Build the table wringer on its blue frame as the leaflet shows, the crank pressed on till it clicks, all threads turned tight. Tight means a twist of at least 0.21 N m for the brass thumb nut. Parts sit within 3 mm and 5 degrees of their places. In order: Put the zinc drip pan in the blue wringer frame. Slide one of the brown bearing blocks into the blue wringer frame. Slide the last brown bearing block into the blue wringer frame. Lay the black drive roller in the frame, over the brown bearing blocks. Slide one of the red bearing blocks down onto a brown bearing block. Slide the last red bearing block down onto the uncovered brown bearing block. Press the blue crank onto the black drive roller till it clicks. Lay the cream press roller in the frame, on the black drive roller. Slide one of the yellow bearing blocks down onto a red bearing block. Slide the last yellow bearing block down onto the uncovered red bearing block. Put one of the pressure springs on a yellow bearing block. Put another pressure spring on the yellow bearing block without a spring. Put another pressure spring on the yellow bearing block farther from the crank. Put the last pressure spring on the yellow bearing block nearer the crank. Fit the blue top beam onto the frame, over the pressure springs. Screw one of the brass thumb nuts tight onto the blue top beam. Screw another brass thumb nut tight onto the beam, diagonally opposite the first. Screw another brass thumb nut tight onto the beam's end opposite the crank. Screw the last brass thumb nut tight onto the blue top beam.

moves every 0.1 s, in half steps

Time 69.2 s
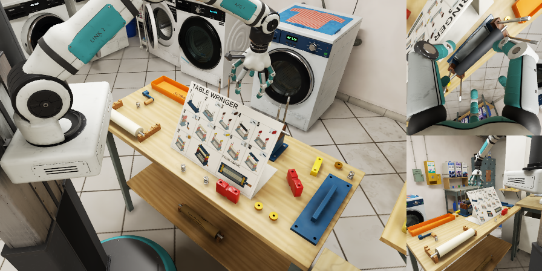C542 R542644486493599512575497566115t500435646i562480647m538553647r462553647l438480647e467536427

R450460394510546506500
R447488386509550506500
R446508383507552505500
R448524382505550504500
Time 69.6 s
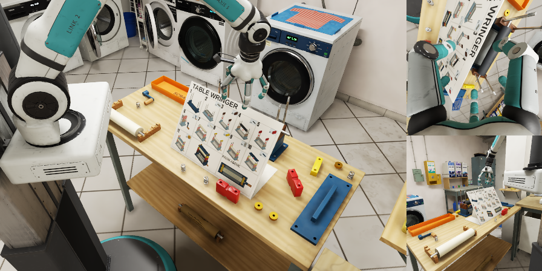C542 R531638461496597523595496531115t500434646i562480647m539553647r462553647l437480647e456519412

R451536385506546502500
R454550389506538500500
R458560395505530498500
R465572404505518493500
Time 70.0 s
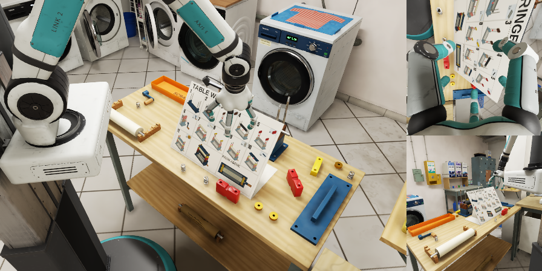C542 R521648437504596528600496501115t500434646i562480647m539553647r462553647l437480647e452513402

R473582413502510490500
R480580432500502489500
R488570450500496489500
R493554465499494491500
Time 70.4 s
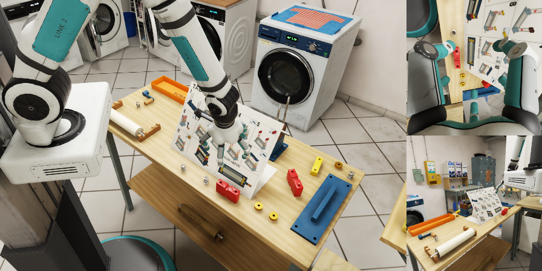C542 R518666422512595529599488498115t500434646i562480647m539553647r462553647l437480647e459518397

R493540475497494492500
R494534483497492492500
R496532483499492493500
R500532485499494493500
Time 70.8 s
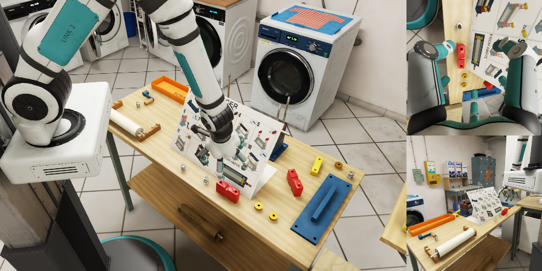C542 R517674418516595529598483503115t500434646i562480647m539553647r462553647l437480647e465522395

R499532487498494495500
R498530488498492495500
R498528488499492493500
R498528488499492493500
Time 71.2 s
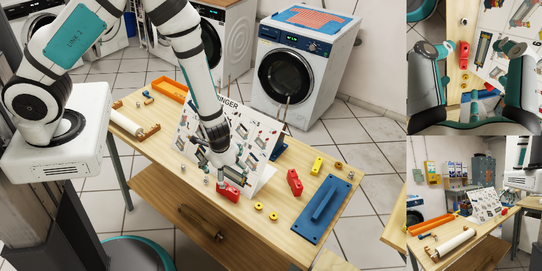C542 R517681415518594528597479509115t500434646i562480647m539553647r462553647l437480647e470527395

R499528487498492495500
R499528487498494495500
R498528488499494493500
R498528488499492493500
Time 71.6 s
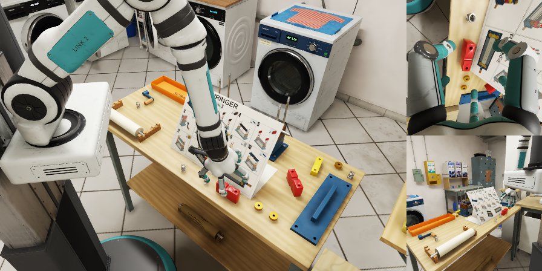C542 R517688413521594528596475514115t500434646i562480647m539553647r462553647l437480647e474532394

R498528488498492495500
R498528488498492495500
R499526491498494495500
R500514494
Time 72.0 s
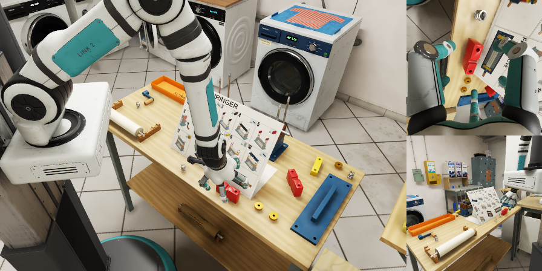C542 R517694411522593528594472520115t500434646i562480647m539553647r462553647l437480647e478537393

hold
hold
hold
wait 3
R498500499
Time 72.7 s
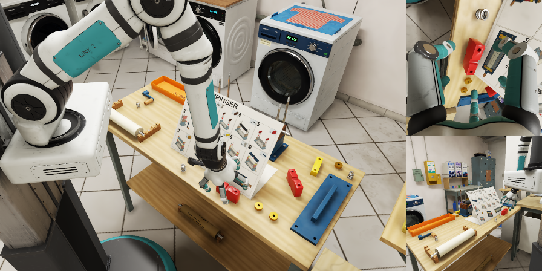C542 R518695411523593527594471520115t500434646i562480647m539553647r462553647l437480647e479537393

hold
hold
hold
R498512499
R496528498
